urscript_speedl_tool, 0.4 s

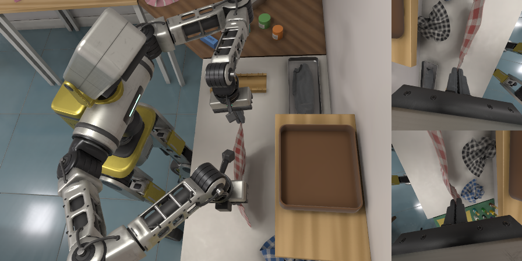R -56 933 267, 22 98 5, 97 -21 -11, 2. L -29 933 517, 19 98 -10, -97 20 10, 2. Base. Camera 1222, -15 88 46, 98 17 0

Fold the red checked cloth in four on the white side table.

speedl(in_tool([0.000, 0.033, 0.012, -0.13, 0.00, -0.01]), a=5) # right
rq_move(255) # right
speedl(in_tool([-0.003, -0.033, 0.014, 0.13, -0.01, 0.01]), a=5) # left
rq_move(254) # left
set_base([0.000, 0.000, 0.000])
